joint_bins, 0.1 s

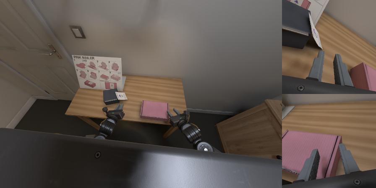R joints -9 37 -46 119 20 -32 20, 423 -181 900, 81 34 -48, 39 -92 1, 40. L joints 7 35 -78 110 62 -30 42, 437 194 883, 92 -12 -38, 3 -94 35, 20. Torso joints 877. Base. Head 6 57. Camera 121 6 1559, 54 6 -84, 10 -99 0

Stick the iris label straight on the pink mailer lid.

129 129 128 128 126 127 130 92 128 117 136 117 133 125 139 46 128 128 128 128 128 128
